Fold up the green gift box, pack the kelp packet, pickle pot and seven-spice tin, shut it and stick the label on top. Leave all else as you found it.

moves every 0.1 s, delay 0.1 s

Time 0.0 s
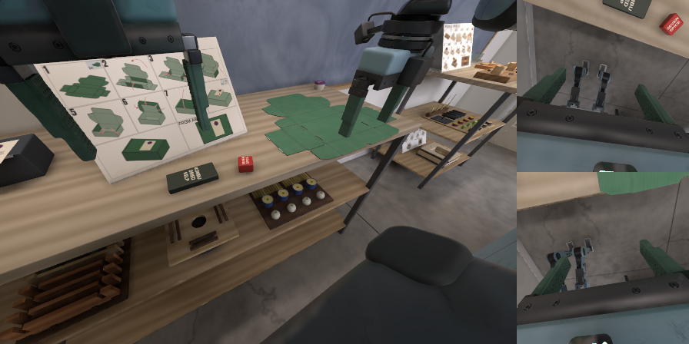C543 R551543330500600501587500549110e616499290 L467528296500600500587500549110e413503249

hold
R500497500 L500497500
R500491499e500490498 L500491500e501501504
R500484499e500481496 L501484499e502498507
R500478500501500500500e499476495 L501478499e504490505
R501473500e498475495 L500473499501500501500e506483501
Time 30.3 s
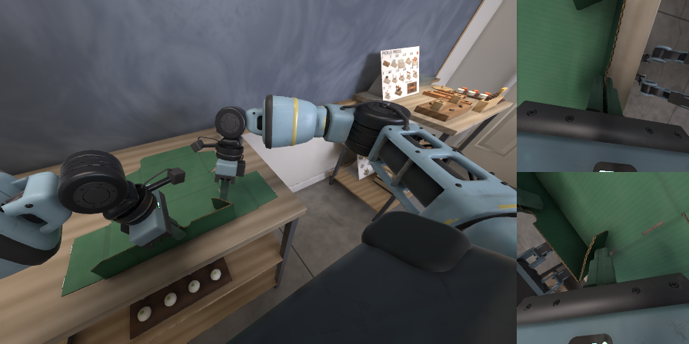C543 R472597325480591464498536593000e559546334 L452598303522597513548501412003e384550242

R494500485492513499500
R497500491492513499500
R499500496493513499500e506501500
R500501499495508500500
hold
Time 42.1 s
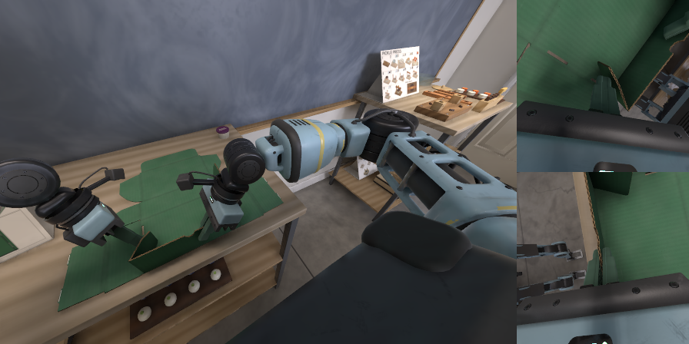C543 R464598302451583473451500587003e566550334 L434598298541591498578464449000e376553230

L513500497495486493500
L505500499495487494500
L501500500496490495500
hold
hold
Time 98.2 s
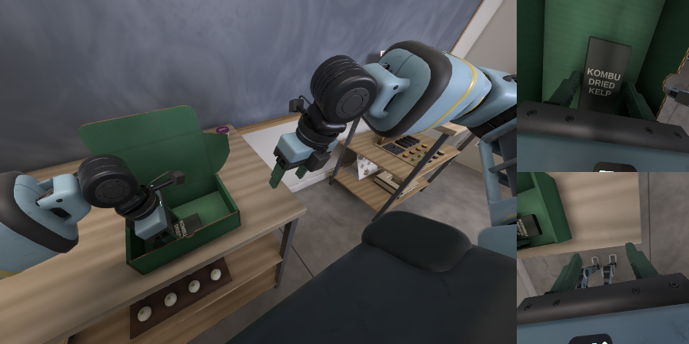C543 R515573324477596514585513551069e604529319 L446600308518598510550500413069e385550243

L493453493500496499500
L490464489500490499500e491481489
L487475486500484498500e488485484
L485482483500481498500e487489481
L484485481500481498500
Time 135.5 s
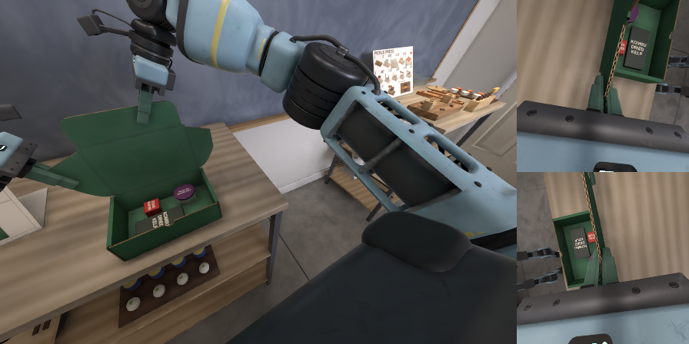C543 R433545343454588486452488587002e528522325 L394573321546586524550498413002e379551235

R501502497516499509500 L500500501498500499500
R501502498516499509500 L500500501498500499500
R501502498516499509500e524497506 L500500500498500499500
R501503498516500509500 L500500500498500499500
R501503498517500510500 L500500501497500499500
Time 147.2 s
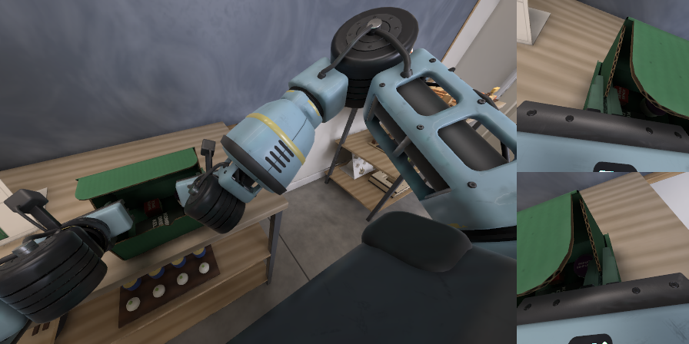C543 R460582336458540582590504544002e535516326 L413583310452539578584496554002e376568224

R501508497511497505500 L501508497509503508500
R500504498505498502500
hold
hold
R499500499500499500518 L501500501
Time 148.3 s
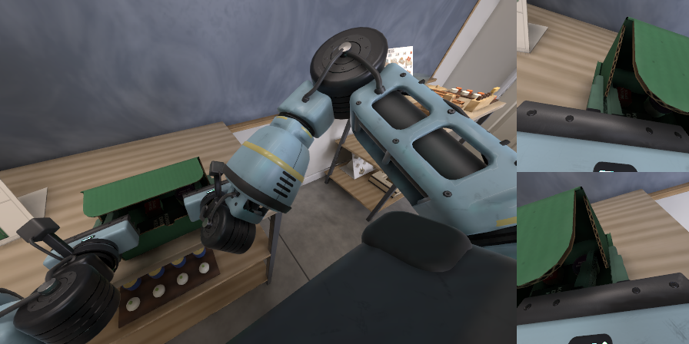C543 R461584334455530584588503547020e532520326 L414585309452530582586498551002e376571221

R512499478496501498500e498496498
R513499478491500495500e505490498
R515498487487500492500
R518499498485501491500
R518497506484501491500
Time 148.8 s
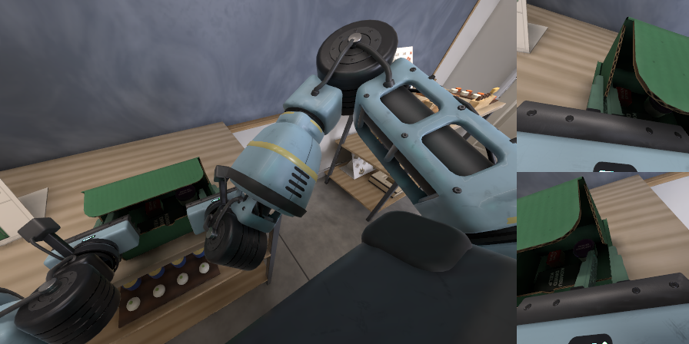C543 R467584326458545579589502546020e539516326 L414585310452530583586498551002e376571221

R517496510483500490500e541485501
R513491510483500490500e538483498
R507485508484499491500e530484495
R502480505488494491500
R500479502493488491500e523494497
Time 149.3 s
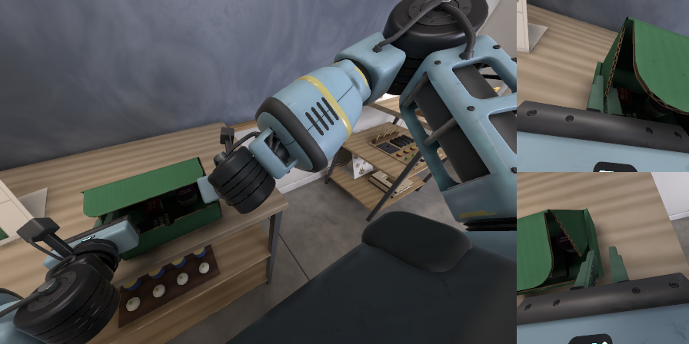C543 R474578330468573560588500547020e558507325 L414585309452530582586498551002e375571221

R500479500496484492500e522503501
R500479501497483492500e520502500
R500479502497483491500
R500480500497483491500
R499479500497483492500e509503501
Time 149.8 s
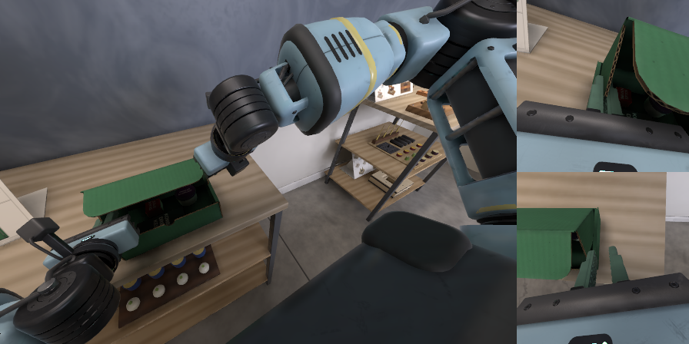C543 R474566330465583544570492571020e567506324 L414585309452530582586498551002e375571221

R499479501497483492500e506507503
R498480500497483491500
R496482498497483491500
R490484494497483492500
R486489492497483492535
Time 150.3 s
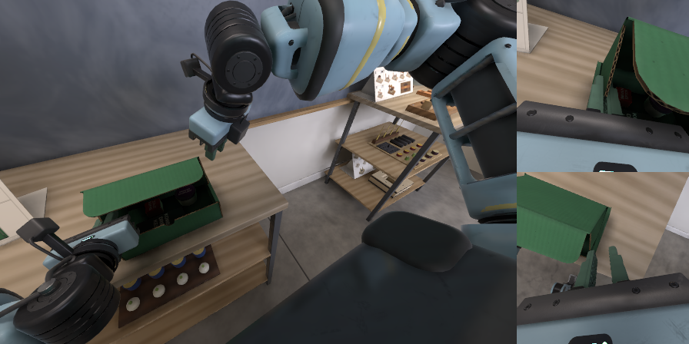C543 R473555329467590527542488590020e566507325 L414585309452530582586498551002e375571221

R483494491498483492500
R482497490497483491500
R482499489497483491500
R482499489497483492500
R482500490497484492500
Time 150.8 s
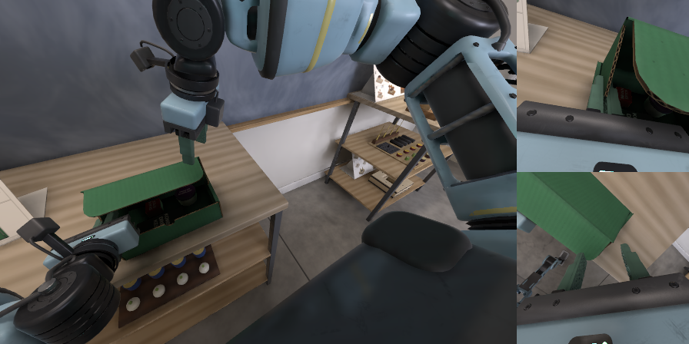C543 R462553323477597511505490599055e551507325 L414585309452530582586498551002e376571221

R481501491497484492500e469500495
R481503491497483492500
R481505492497483492500
R481507493497483492500
R482508494498483492500
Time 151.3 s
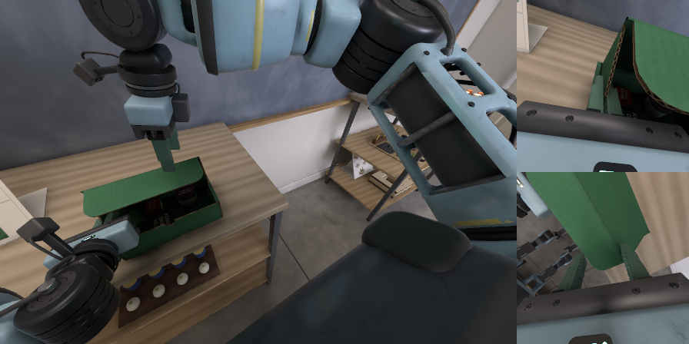C543 R453554319489599501476497597055e533510322 L414585309452530582586498551002e376571221

R482509495498484492500
R482510494497484492500
R485516495498489495500e476508491
R488524496
R493519498
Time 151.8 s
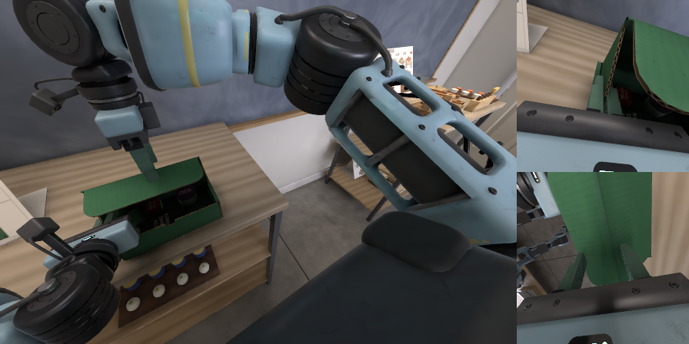C543 R444561316502600495452506587055e519515318 L414585309452530582586498551002e376571221

R498508499500500500500
R499502500
hold
L500499500500500500518
hold
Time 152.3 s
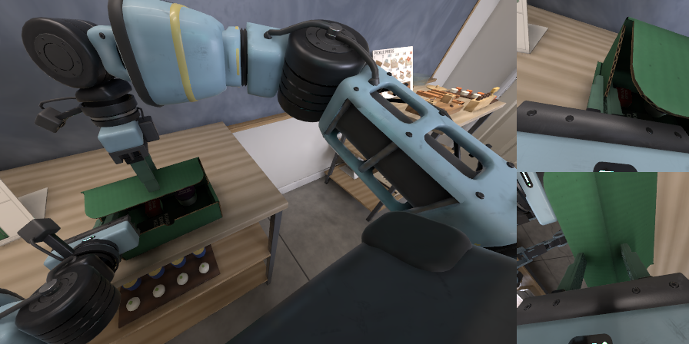C543 R443564316503600495451506587056e518516318 L414585310452529583586498551008e375571221

hold
hold
hold
L504499493
L509499484
L512499478496500498500e499498500
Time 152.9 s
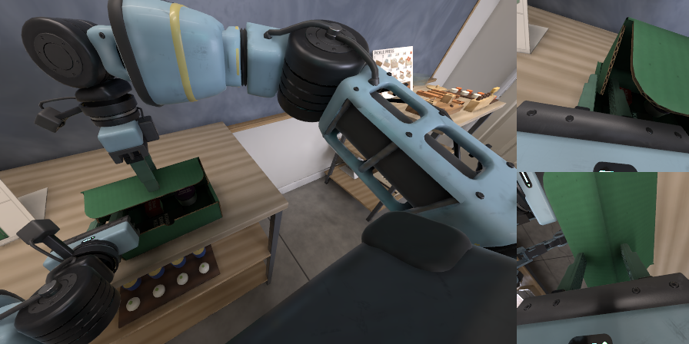C543 R443564316503600495451506587056e518516318 L415585307452529583586498551020e375572221

L511500477491500495500
L503500480487500492500
L493500484484500491500
L485498487483500491500
L483495490483500491500
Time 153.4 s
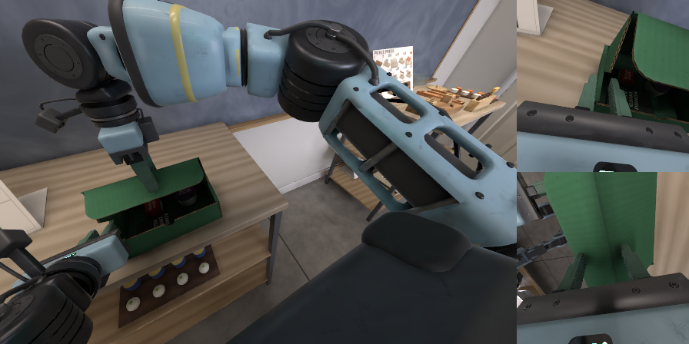C543 R443565316502600495452505587056e518516318 L416584297457551574586498551020e372566217

L485490495483500490500e493478493
L490486499483501490500e496477501
L493489501488506494500
L495498502494514499500
L495503503497518501500
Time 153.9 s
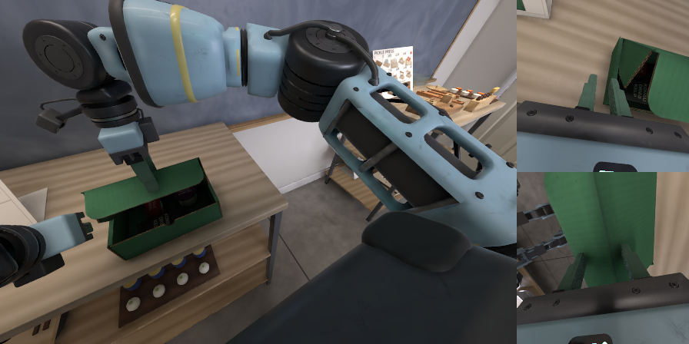C543 R442565316502600495452505587055e518516318 L410579295470575560589500545020e369558212

L495503504497518501500
L497503504497518501500
L499504505498519501500
L500504505498519501500
L501504505497518501500
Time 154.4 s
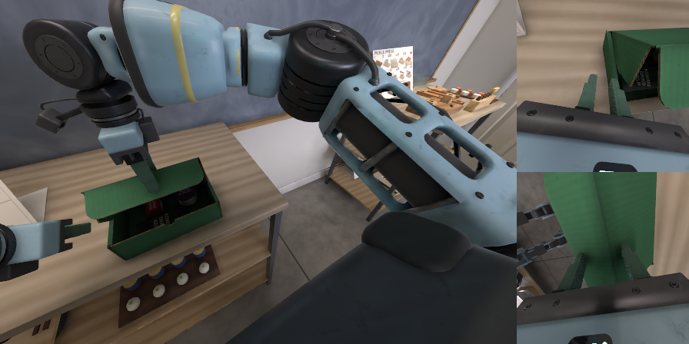C543 R443565316502600495452505587055e518516318 L408581297490577563599503511020e367558203

L502504505497518500500
L502504505498519500500
L502504505498519501500
L502504505498518501500e500497502
L502503505497518501500
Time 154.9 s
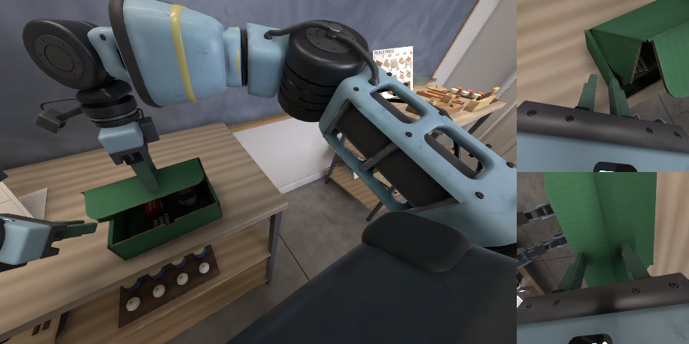C543 R443565316502600495452505587055e518516318 L409583300511580558597504476020e367557202

L502503505497519501536
R501503498502500501500 L502504505498519501500
R503507495505500503500 L502505505498518501500
R504509493507500504500 L502505504497518501500
R504510493507500504500 L502505504497519501500
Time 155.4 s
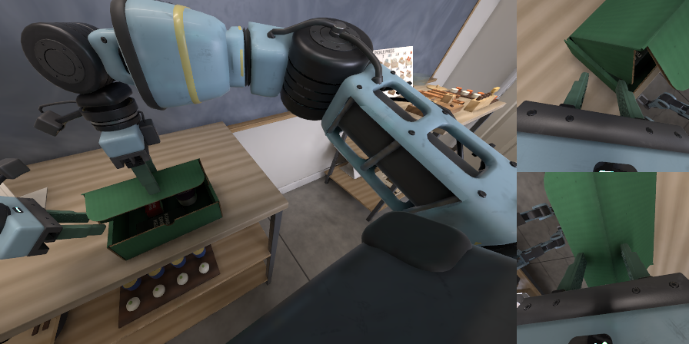C543 R443566315499600500452499588056e521515319 L411585303529583547583503444056e368558207

R504510493507500504500 L502505503498519501500
R504511494507500504500 L501506503498518501500
R503512494507500504500 L501506502498518501500
R503511495507500504500e505494500 L502506502497518501500
R502507497505500503500 L502509501498514501500
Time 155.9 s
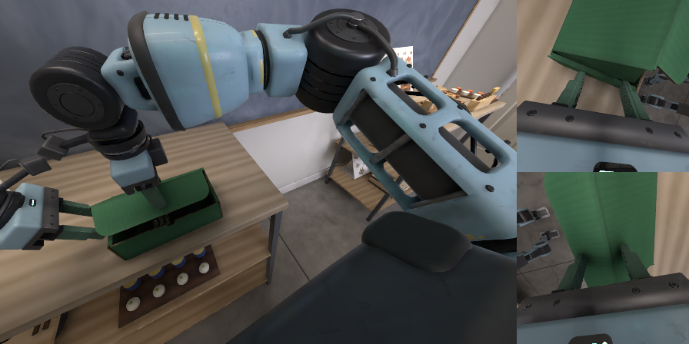C543 R445572311491598515453483586056e525513320 L411588304541586531558501418056e370559215

R501503499 L502512501499508501500
L501511501
hold
L500507500500500501500
L500506500500500501500
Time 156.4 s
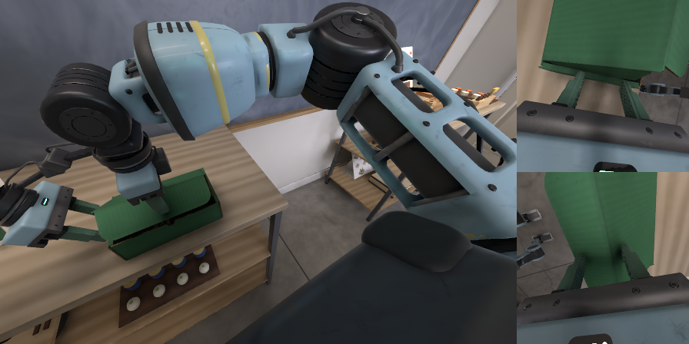C543 R445573311489598518453479586056e525513320 L412591305545586524548500412056e371561217

R500501500500500500496
R500502501505500502500
R499503502512500506495
R499504502515500509500
R498505503516500509497
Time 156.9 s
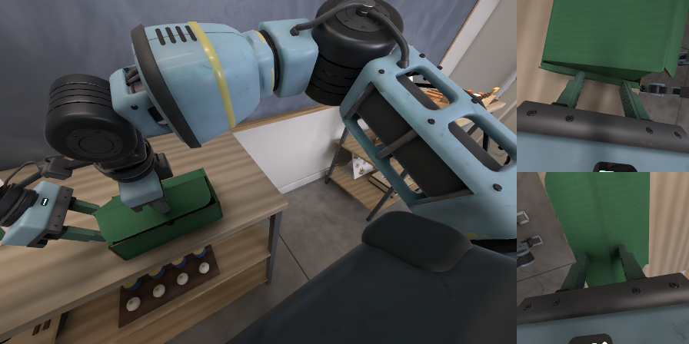C543 R445574311482593533455463581047e526510320 L412591305545586524548500412056e371561217

R497505505516500509500e498489493
R497505506515500509500e496490492
R497506506515500508500
R496507506514500508497
R496506506513500507500
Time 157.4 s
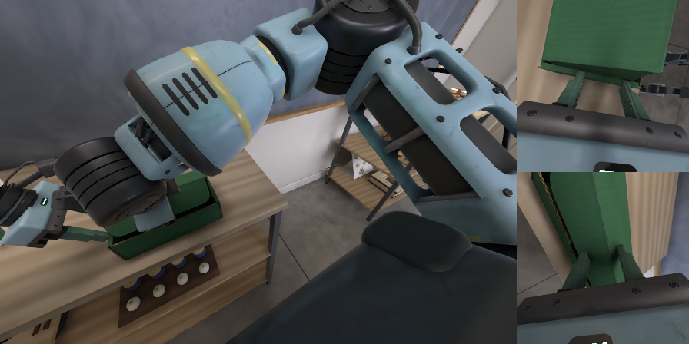C543 R444577314468576557464434566043e524506316 L412591305545586524548500412056e371561218

R497506506511500506500
R498507503507500504497
R500509500
R502510498499500499500
R502510497498500498511
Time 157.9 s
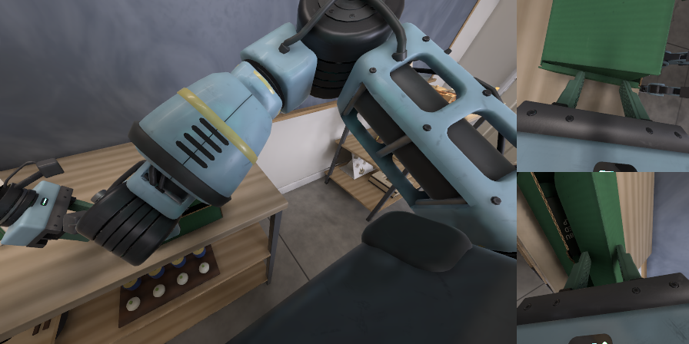C543 R444581313464567564468426559042e521507315 L412591305545586524548500412056e371561218

R504509494493500496500
R505507492487500493514e506501504
R506507490484500491500
R507508488484500491500
R505508490489500493500
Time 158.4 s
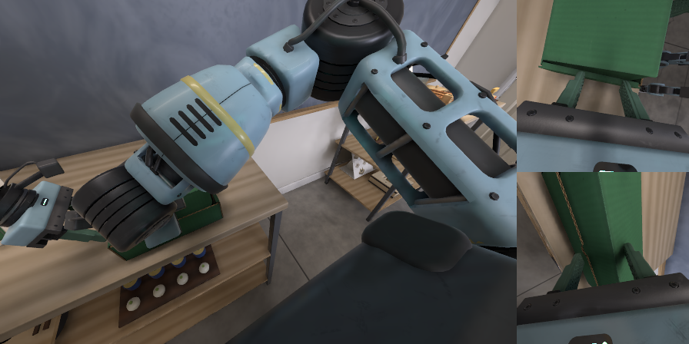C543 R447584309473583548460444573064e523509317 L412591305545586524548499412056e371561217

hold
hold
R500501500499500500500
hold
R500501500499500499506
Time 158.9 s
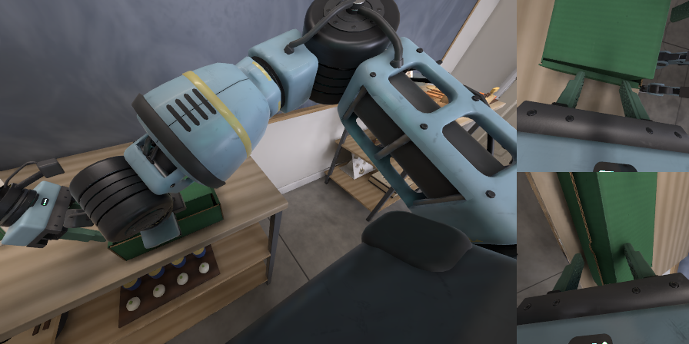C543 R447585308475586545459448575064e523510318 L412591305545586524548499412056e371561217

R501505497495500497500
R503509495490500494500
R503512495488500494500
R503514496490500495500
R502514498494500497500
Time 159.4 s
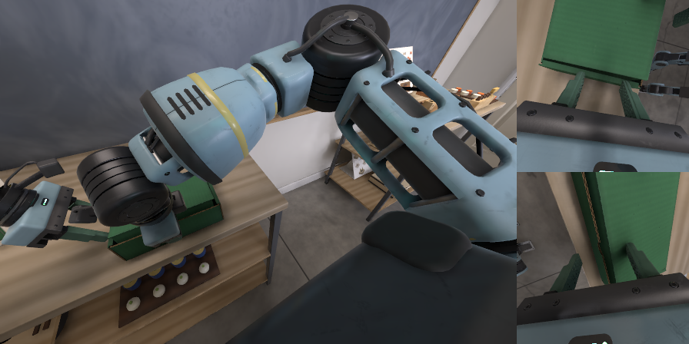C543 R448589305482593532455464582071e524515321 L412591305545586524548499412056e371561217

R501514499498500498500
R500509500
R500504500
hold
hold
R502484506e509489500 L490488496
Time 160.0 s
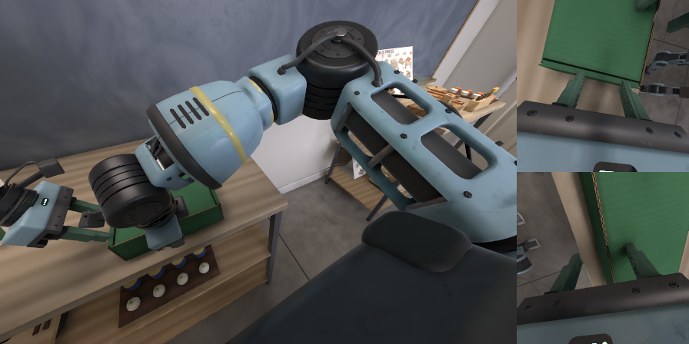C543 R449593305483594530455465582071e523517321 L412591305545586524548499412056e371561218

R506468514499500500460e519484502 L478474491
R512469525494500499460e530491509 L465475485
R517482533489499498460 L457492481
R518487539487499498460 L453500481502499502500e493495475
R517490537487499498467 L456503483503498504500
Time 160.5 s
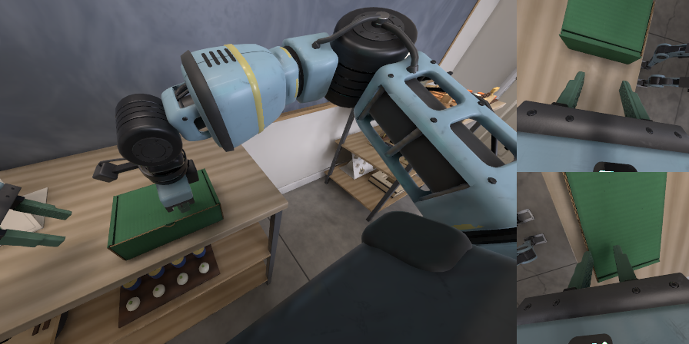C543 R456580319485597517453478586019e538515326 L393583297543587526549502413056e368556208

R511494522492500499500 L474502489e498504486
R504499507 L492501496e502514500
L499500500500500501500e504518506
Le504517507
R500500500 Le505517508
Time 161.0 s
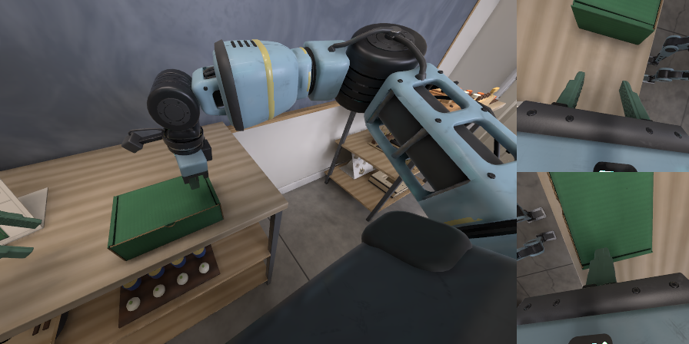C543 R459579325486598510453485587000e543517328 L386584294540587528550505413056e368562206

Le506518509
Le507518509
Le508519510
Le509518511
Le510518512
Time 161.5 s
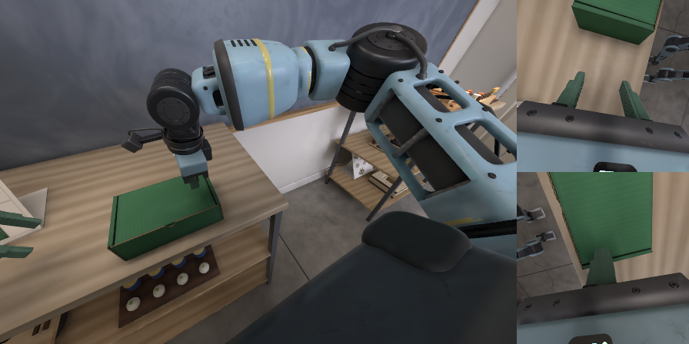C543 R459579325486598510453484587000e542517328 L386584294540587528550505413056e372572211

R503499506498500500500 L494501498502499502472e507515505
R511495521493499499500 L478502491506497508500e499509485
R517490534489499498500 L465502485509495512500
R520488539489499499500 L461501483511495514500
R517491534492500499500 L461502484511495514500
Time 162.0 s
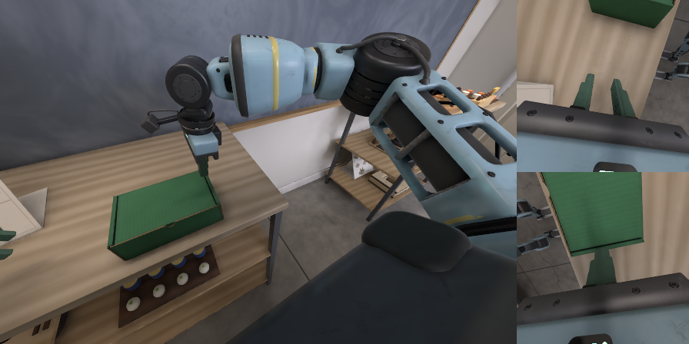C543 R465575337487599496452497587000e549521330 L373584289525588541553523418028e372576201

R509496518496500499500 L461502484511495514500
R502499504 L461502484511495514500
L460502483512494514500
L461502484512494513500
L461501485511495513500
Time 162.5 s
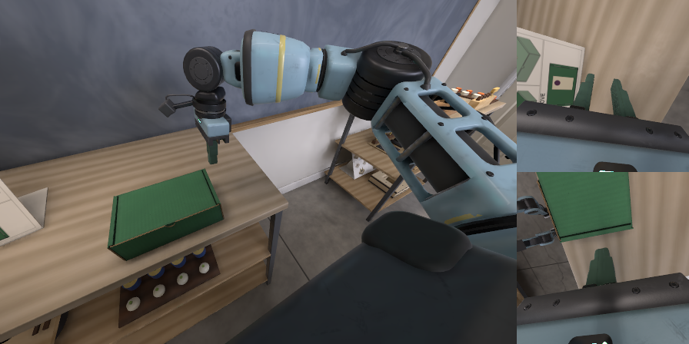C543 R468574342488599493452500587000e550522331 L352586280498579561551553432028e371576180

L461501485511495514500
L461502484511494514500
L462502484511494514500
L461501484511495514500
L461502485511495514500
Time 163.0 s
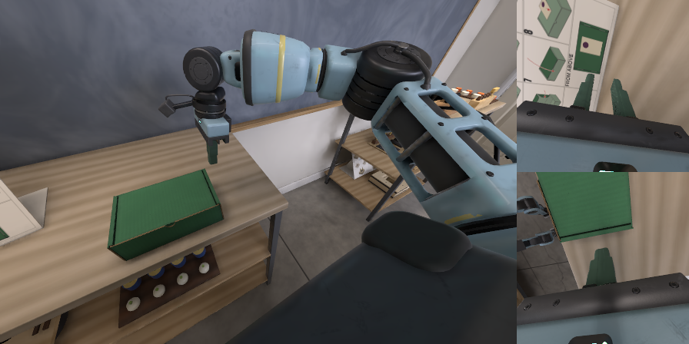C543 R467574342488599493452500587000e549522331 L330587272472561574540578451028e375575163

L461502485512494514500
L460502484512494513500
L460502483511494513500
L461502484511494514500
L461502484511494514500e509518503
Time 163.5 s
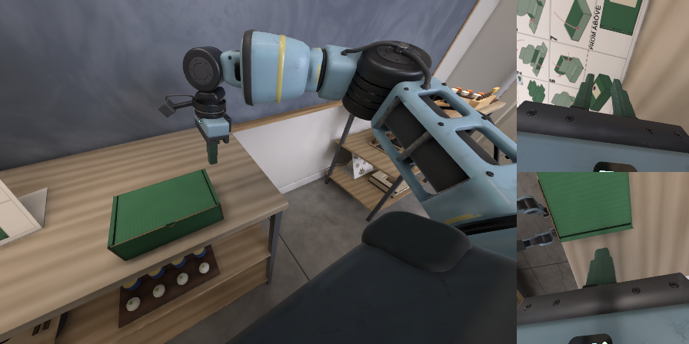C543 R467574342488599493452500587000e549522331 L308588263452534581521594473028e380583158

L460503483510495512500e503509504
L457503482e494495507
L459502483502498502500e491493512
L476499490
hold
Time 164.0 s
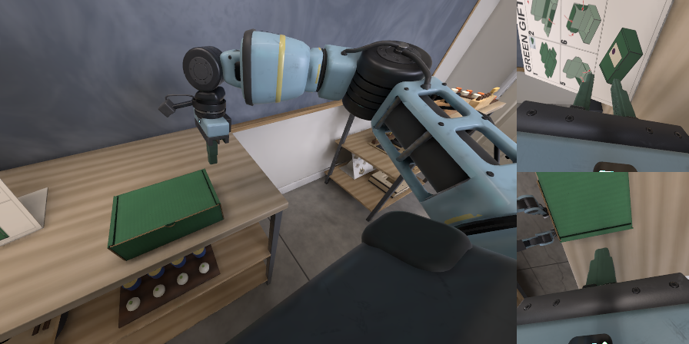C543 R468574342488599493452500588000e550522330 L289589255445520581512598484028e379584163

hold
R500500500
hold
B500503500
B500507500
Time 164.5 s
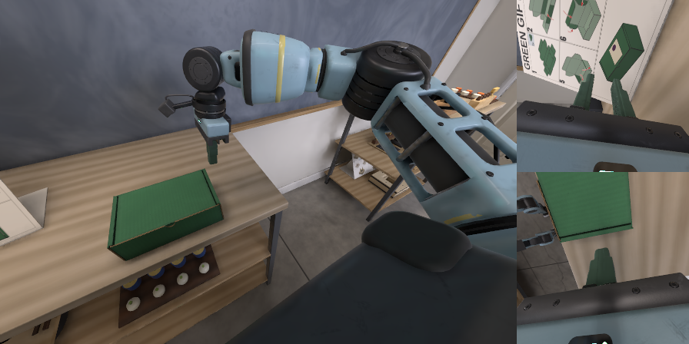C543 R467574342488599493452500587000e549522330 L288589255445521581512598483028e379584162

B499511499
B499515499
B499519499
B499522498
B498526498
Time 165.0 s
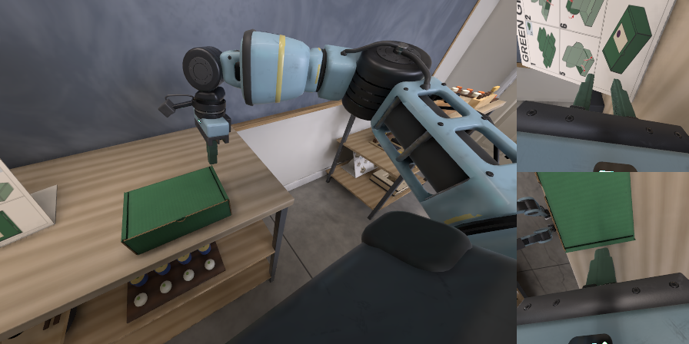C543 R467574342488599493452500587000e549522330 L289589255445521581512598483028e379584162

B498529498
B498531498
B498533498
B497535498
B497536497
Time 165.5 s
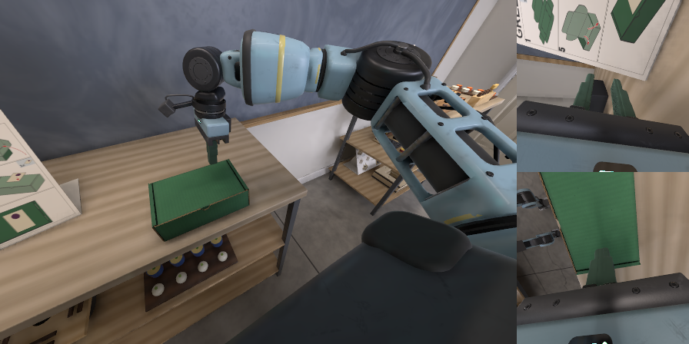C543 R467574342488599493452500587000e549522330 L289589255445521581512598483028e379584162

B498537497
B498538497
B497538498
B497537498
B498536497
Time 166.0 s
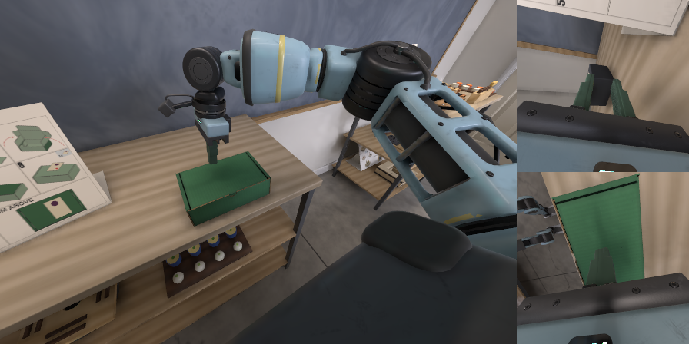C543 R467574342488599493452500587000e551522332 L289589255445521581512598483028e381584164

B498534497
B498532498
B498530498
B498528498
B498525498
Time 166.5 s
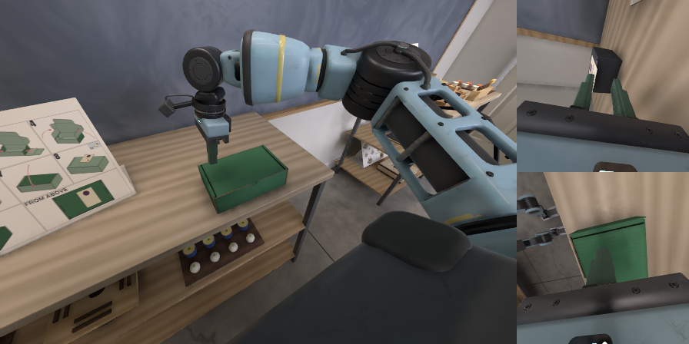C543 R467574342488599493452500587000e550522331 L289589255445521581512598483028e379584163

B498521499
B499517499
B499514499
B499510499
B500505500
